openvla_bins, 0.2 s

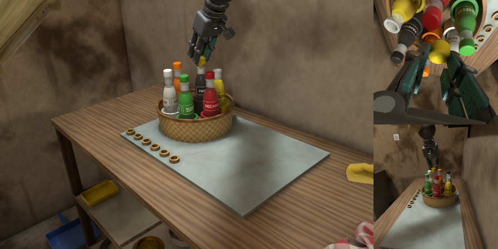R 40 -226 1064, -23 61 76, -82 30 -49, 28. Camera 581, -6 -89 -45

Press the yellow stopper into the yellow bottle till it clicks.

145 117 152 128 128 128 0
